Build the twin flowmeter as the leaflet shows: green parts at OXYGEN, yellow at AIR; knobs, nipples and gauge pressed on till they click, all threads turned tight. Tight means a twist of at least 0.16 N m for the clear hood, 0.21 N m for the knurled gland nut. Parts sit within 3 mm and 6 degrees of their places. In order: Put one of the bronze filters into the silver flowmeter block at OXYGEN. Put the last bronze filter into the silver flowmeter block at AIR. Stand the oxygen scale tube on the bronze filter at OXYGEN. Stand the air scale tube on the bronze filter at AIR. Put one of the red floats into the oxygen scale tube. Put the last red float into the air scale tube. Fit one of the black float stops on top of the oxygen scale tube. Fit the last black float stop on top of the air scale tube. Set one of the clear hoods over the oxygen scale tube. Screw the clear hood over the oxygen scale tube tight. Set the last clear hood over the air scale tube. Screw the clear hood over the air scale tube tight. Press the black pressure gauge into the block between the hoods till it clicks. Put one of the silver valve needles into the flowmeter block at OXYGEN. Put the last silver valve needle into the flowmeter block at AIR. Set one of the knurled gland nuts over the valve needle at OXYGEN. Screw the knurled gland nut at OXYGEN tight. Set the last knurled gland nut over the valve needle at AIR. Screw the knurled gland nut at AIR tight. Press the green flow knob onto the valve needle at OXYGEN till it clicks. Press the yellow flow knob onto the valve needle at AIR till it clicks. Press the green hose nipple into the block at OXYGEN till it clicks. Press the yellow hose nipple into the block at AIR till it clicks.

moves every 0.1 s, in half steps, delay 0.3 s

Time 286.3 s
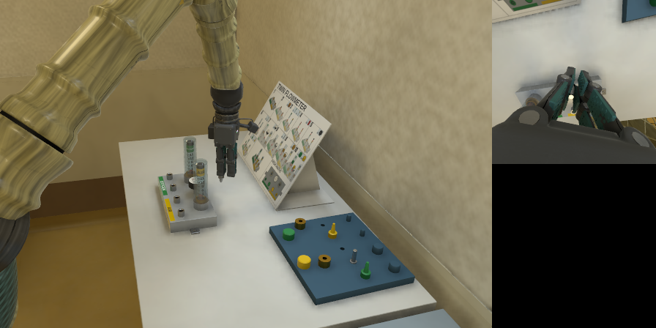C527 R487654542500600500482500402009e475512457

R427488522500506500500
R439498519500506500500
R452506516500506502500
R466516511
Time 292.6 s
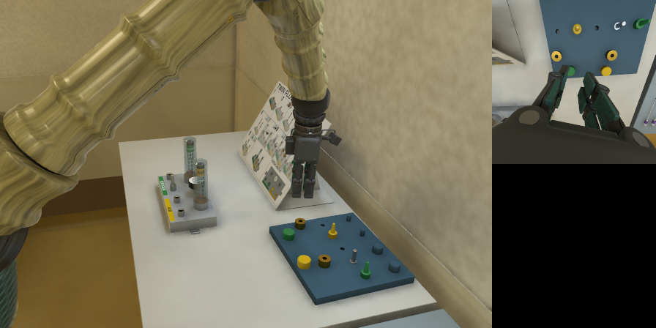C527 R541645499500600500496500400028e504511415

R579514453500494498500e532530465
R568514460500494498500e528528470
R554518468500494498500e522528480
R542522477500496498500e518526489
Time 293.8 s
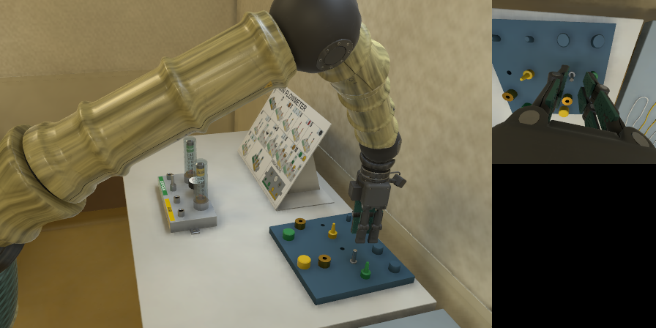C527 R575662479499600500506500400028e522530400

hold
R498498500
hold
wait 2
R499512502
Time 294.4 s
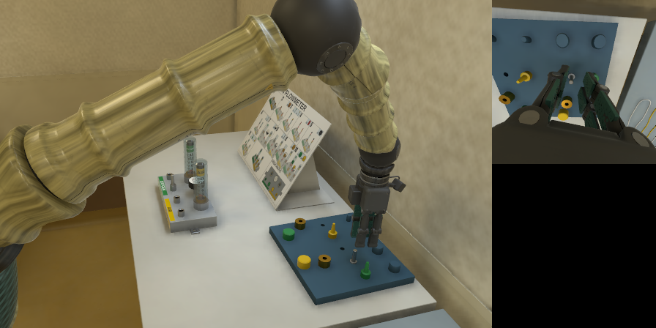C527 R575664479500600500506500400028e522531401

R499526502
R499538502e511522510
R500540502e511526510
R500538500e509524510
R498530500e506518509
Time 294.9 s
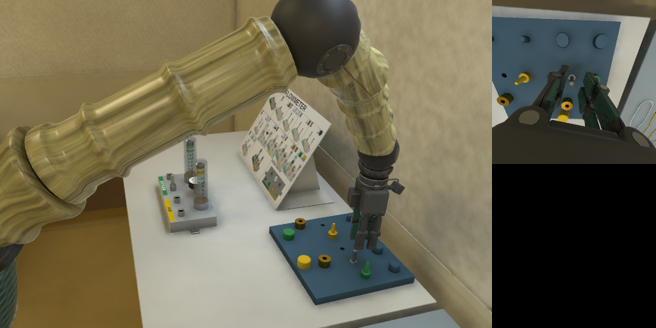C527 R575667479500600500506500400028e523533402

R498520500
R498512500
R500504500
hold
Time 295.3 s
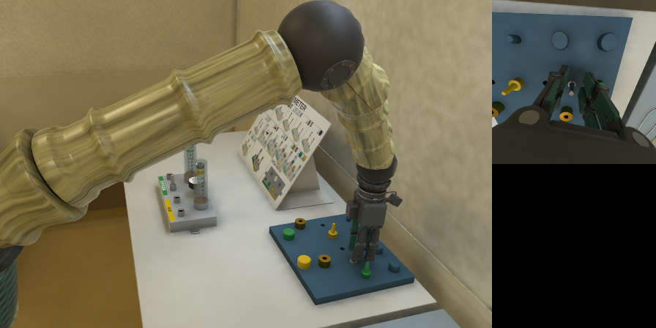C527 R575675479500600500506500400028e525538404

R498500500500500500479
R498498500
hold
hold
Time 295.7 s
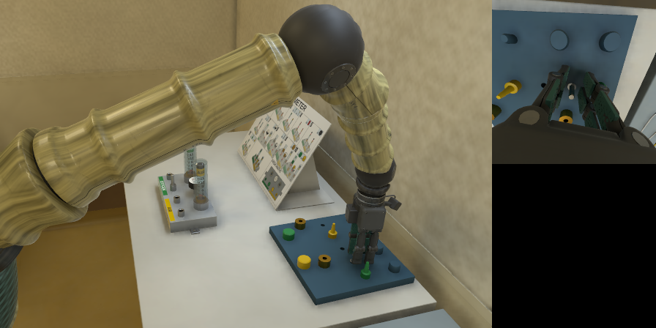C527 R575677479500600500506500400028e525539405

hold
hold
R498480500
R498460500
R498440500
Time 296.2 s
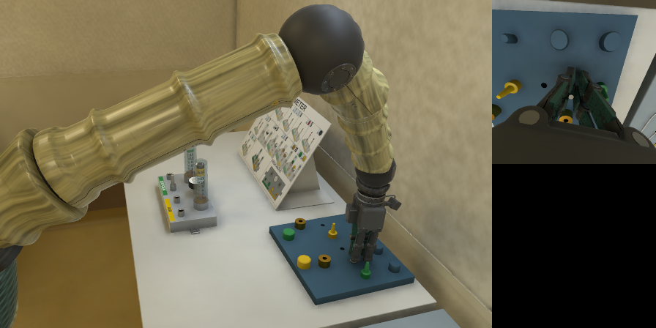C527 R575677479500600500506500400009e525539405

R492434502e487466481
R480442511500496500500e486468487
R464456519500492500500e483468498
R438464532498488500500e478464510
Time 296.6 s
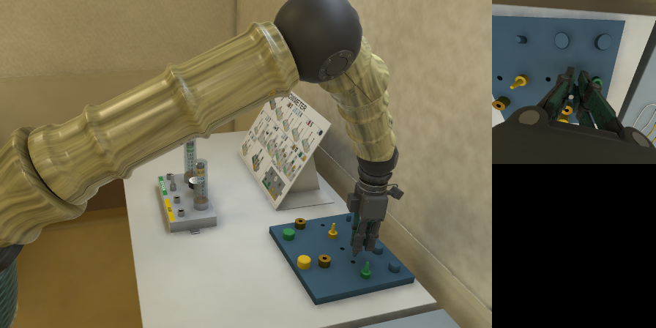C527 R575667479500600500506500400009e523534403

R416466542498484500500e473462517
R406466544500480500500e468462522
R404464547500480500500e468462522
R404466547500480500500e469466524
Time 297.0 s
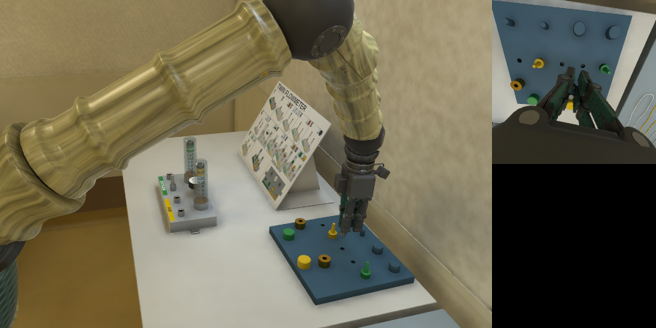C527 R565658485500600500513500401009e519526402

R406466546500480500500e469468524
R406468546500480502500e469472524
R405466549500480502500e468472527
R404466547500480500500e468474529
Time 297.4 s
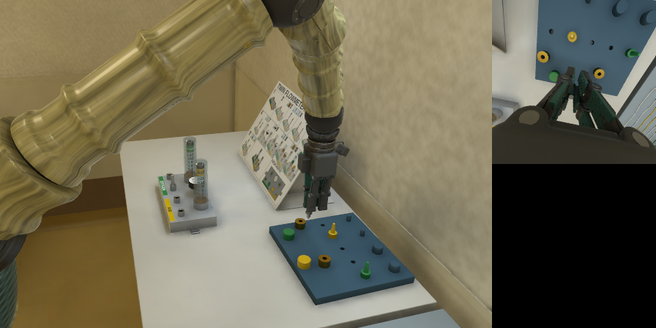C527 R544651495501600500528500404009e512517407

R404466547500480500500e468474529
R406466546500480502500e468478529
R406466546500480502500e468480529
R406466546500480500500e467482531
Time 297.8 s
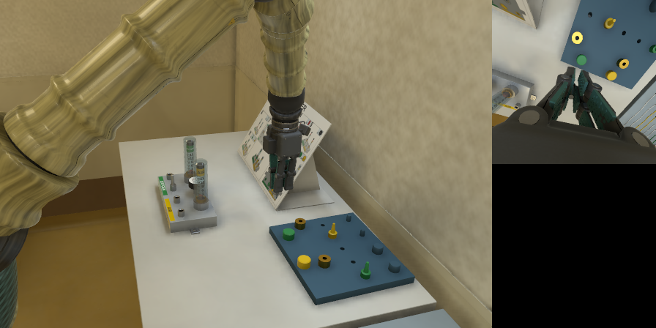C527 R523643506501600500543500410009e505511414

R406466546500482500500e467484533
R404468547500482502500
R404468547500480502500
R406468546499480502500e465488534
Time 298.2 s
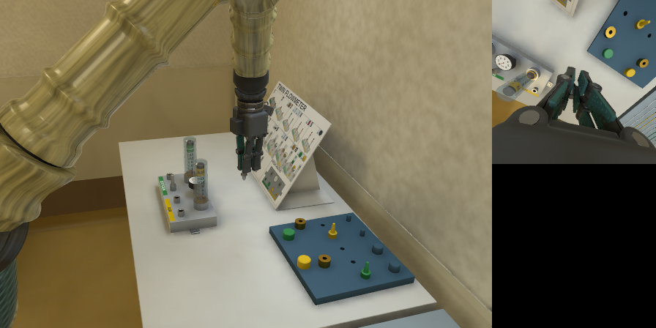C527 R503636517501600500556499417009e497505421

R406468546500480500500e467492533
R410472545500480500500
R418480541500480502500
R427494537500482502500
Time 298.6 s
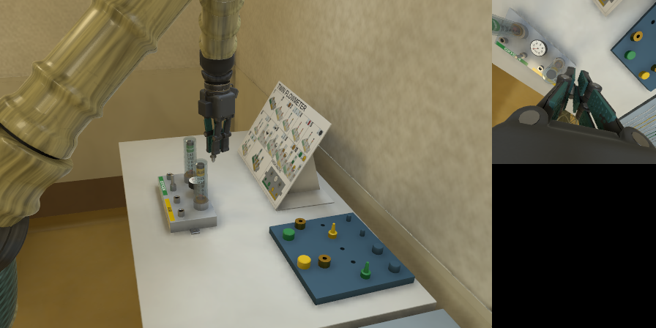C527 R482629527500600500568500426009e488502429

R437512530500482500500e483512537
R451532525500488500500
R462552520
R474574513
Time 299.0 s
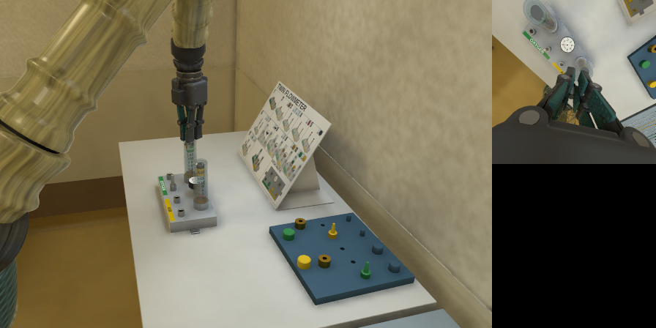C527 R465626536501600500578499437009e481501437

R485590506500500502500e500540548
R492590502e507542544
R500580500e503536538
R500562500e499528529
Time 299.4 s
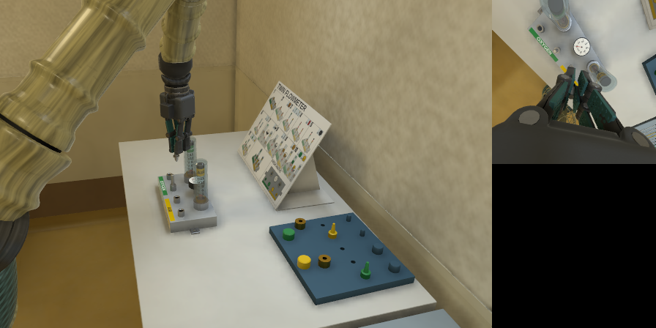C527 R457639540501600499580499440009e477506447

R498550499e500524523
R498532500
R500522498
hold
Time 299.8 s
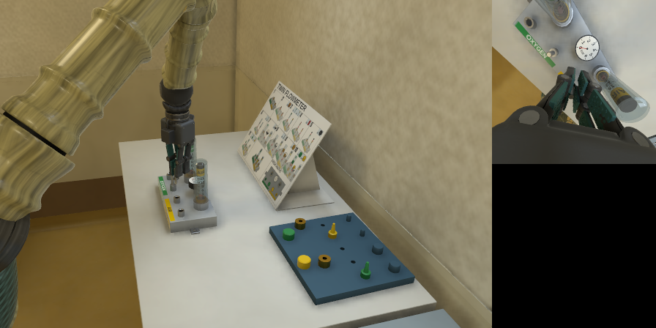C527 R457656540500600500580500440009e478514456

R500502500
hold
hold
hold
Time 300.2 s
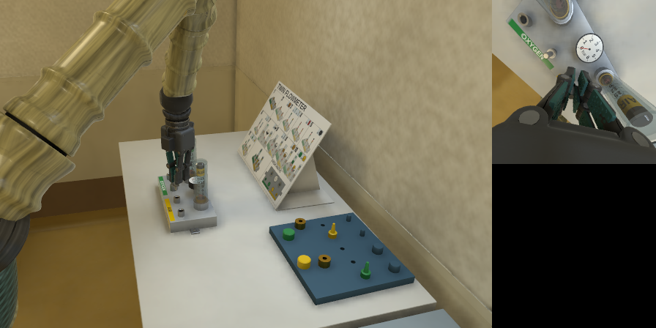C527 R457660540500600500580500440009e478517459

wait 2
R500510498
R500522498
R500526498
R500522500
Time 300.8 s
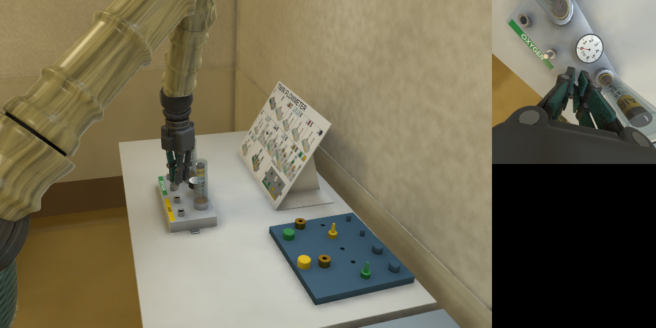C527 R457660540500600500580500440009e478517459

R500520500
R500518500
R500516500
R500514500
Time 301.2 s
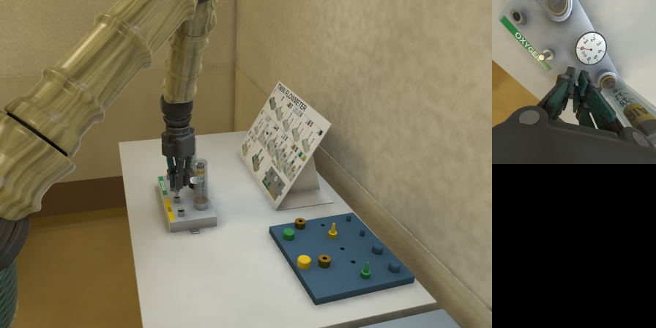C527 R457665540500600500580500440009e477519461

hold
hold
hold
R500500498500498500512
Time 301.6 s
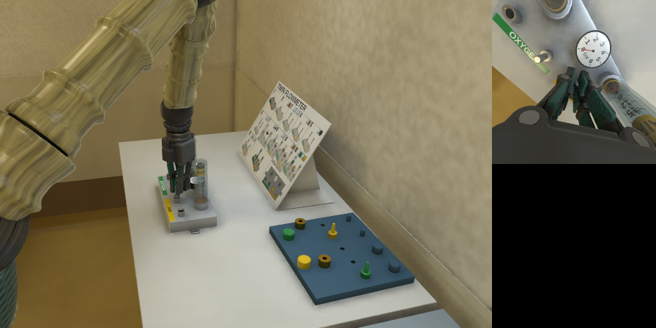C527 R457669540500600500580500440009e477521463

hold
R500500500500500500500
hold
hold
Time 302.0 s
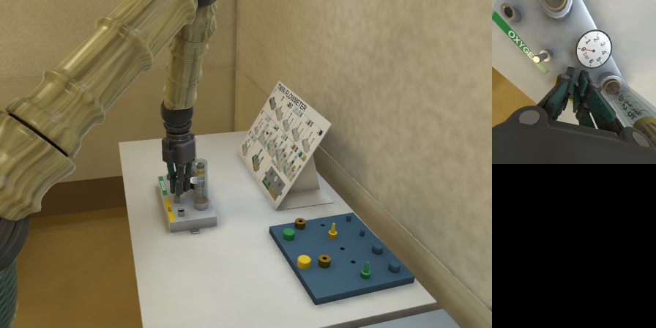C527 R457669540500600500580500440012e477521463

hold
R500482500e505492488
R500460500e507480478
R500438500e505468470
R498424500e503460462
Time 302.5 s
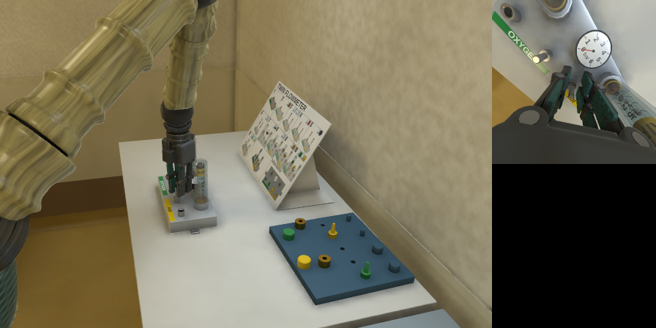C527 R457669540500600500580500440021e477521463

R498410500e501456454
R500400500e502454450
R504400499e504456450
R510410498500500500527e507464453
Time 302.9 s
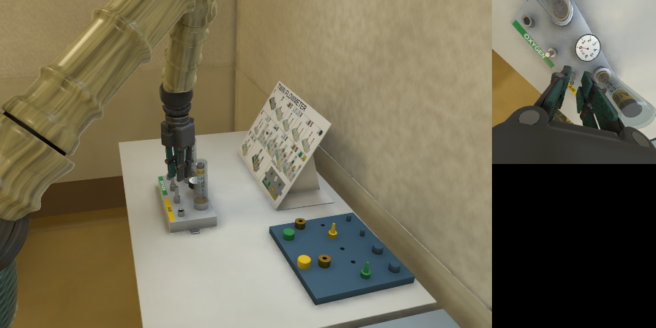C527 R457654540500600500580500440021e478515457

R521428495e512476458
R535448491500496500500e521486460
R554472486500488500500e536502462
R570494482498480500500e549516465
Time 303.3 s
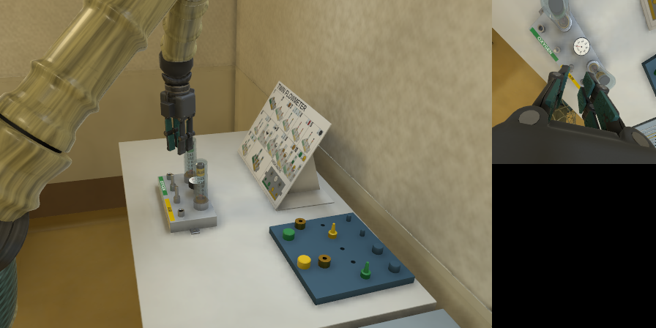C527 R458633539500600501580500440037e478505446

R583518479498476500500e558528469
R591534477500476500500e561536470
R595540474500478500500e561540470
R593540475500478498500e559540471
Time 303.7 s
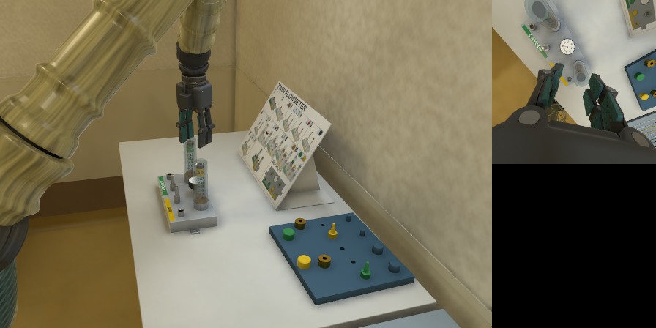C527 R471629536500600500586500450048e486505437

R593542475500478498500e555542472
R593544475500478500500e552544470
R593542475502478500500e550544469
R593540477501478498500e548544469
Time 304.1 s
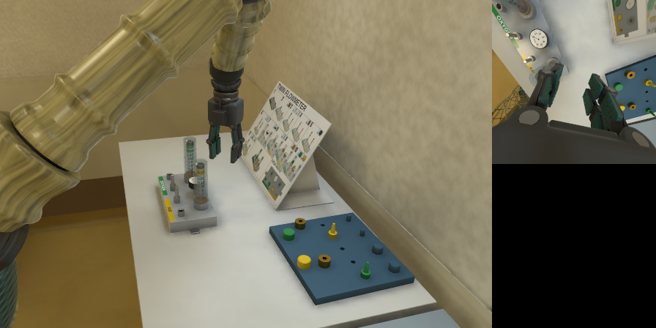C527 R492637530500600500594500465048e499514430

R593542475500478498500e547548472
R593542475500478498500e541546473
R587540476500478500500e537544474
R579536478500480500500e533542477
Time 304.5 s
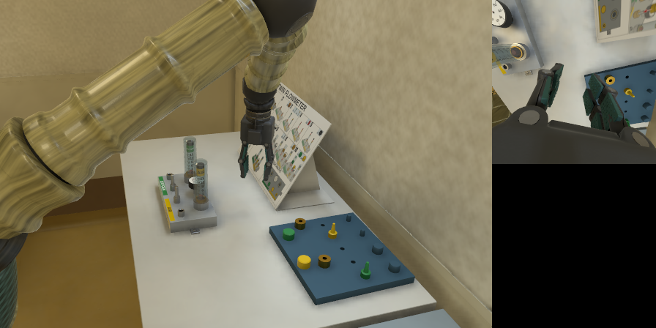C527 R513647524500600500598500482048e511524423

R570532482500484498500e528538481
R558528485501486498500
R543526489501488498500
R527526493500492498500
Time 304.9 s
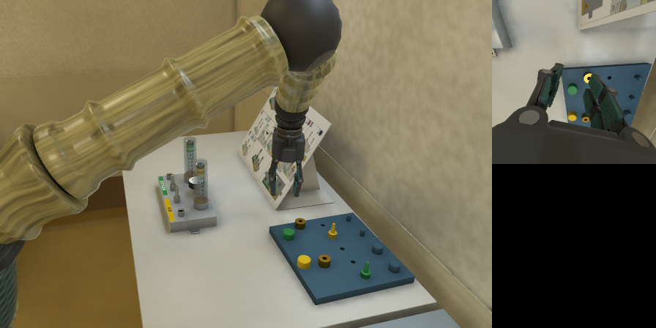C527 R532656518499600500600501498048e520534417

R517530496500496500500
R512534497
R507530496
R502518500
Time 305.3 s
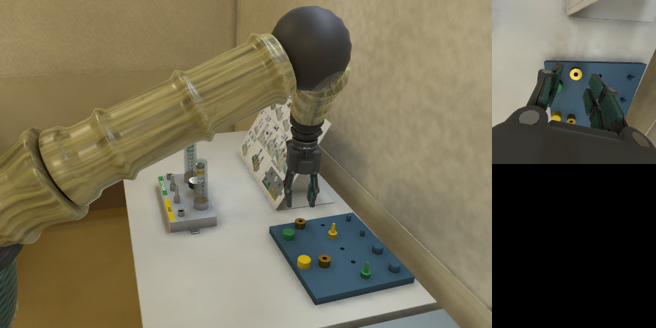C527 R540662516500600500600500506048e523541415

R498506500
R498502500
hold
hold
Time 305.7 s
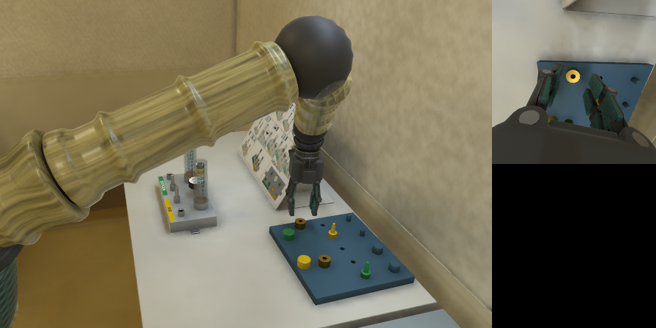C527 R542668516500600500600500506048e524544416

hold
R498516499
R496532499e504518507
R498542499e504522509
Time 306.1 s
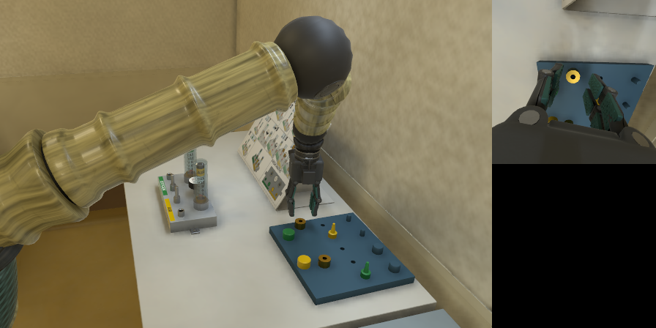C527 R542668516500600500600500506048e524544417

R500540498e505522511
R498530500e502516510
R498518500e501510506
R498506500e501506504
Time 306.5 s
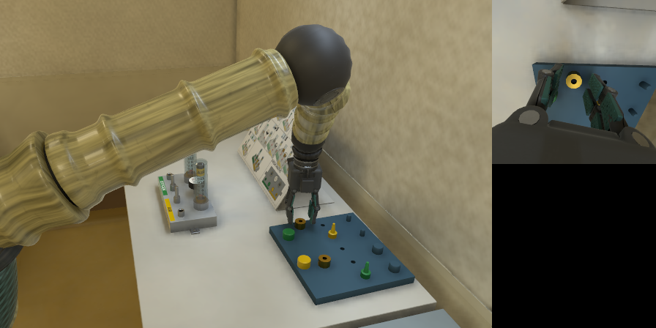C527 R542675515500600500600500506048e525547418

Re500502502
hold
R500500500500500500474
hold
hold
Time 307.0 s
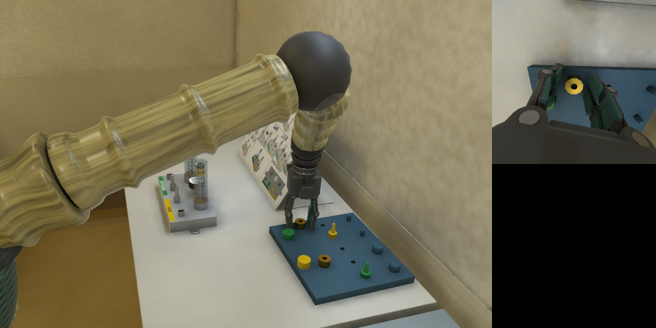C527 R542679515500600500600500506048e526550420

hold
hold
hold
R498498500500500500493
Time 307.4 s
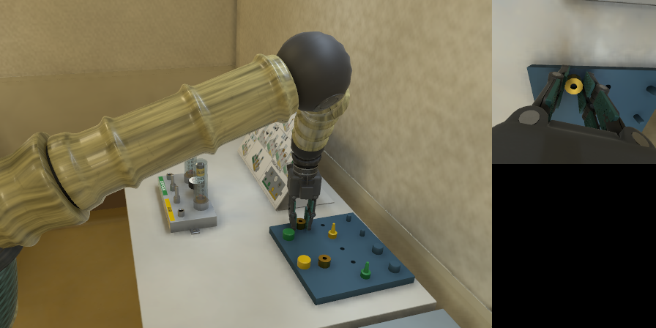C527 R542679515500600500600500506027e526550420

R498498500500500500504
hold
hold
hold
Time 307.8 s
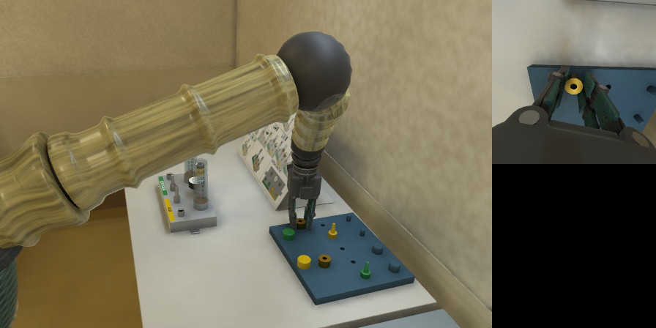C527 R542679515500600500600500506027e526550420

hold
R500480500
R500456500
R498424499e494462477
R494404500e491454471
R487402505500498498500e488454476
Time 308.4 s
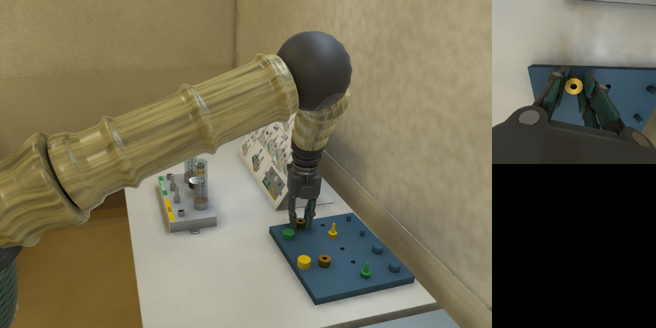C527 R542677515500600500600500506027e525549419

R474416511500496498500
R455436519498484500500
R438452526498470500500
R423464532500464500500e485484516
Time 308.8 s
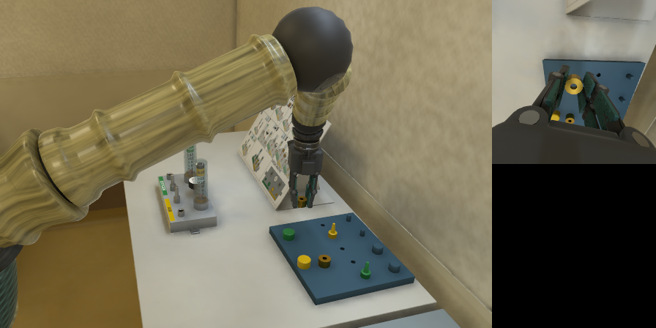C527 R540659516500600501600500506027e523540414

R414472534500462500500e485488522
R410474537500462500500e483488529
R408474537500462502500
R408476537500462502500
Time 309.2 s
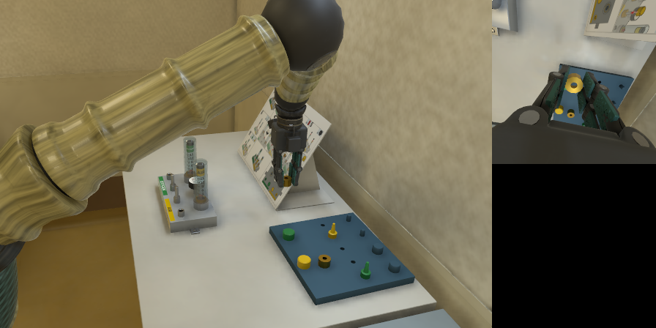C527 R528647521501600500597499525027e520533415

R408476536500462500500e478490536
R410476535500462500500e477492539
R410476537500462500500e475494541
R408476537500464502500e475496541
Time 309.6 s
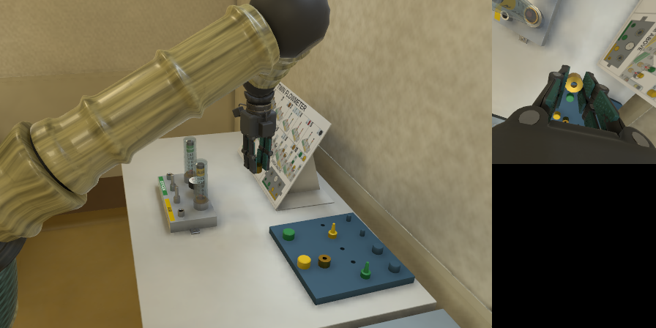C527 R508642530500600500585500552027e515530422

R408476535500464502500e473496542
R410476535500462500500e471496542
R410476535500462500500e470498545
R410480537500462500500e470500545
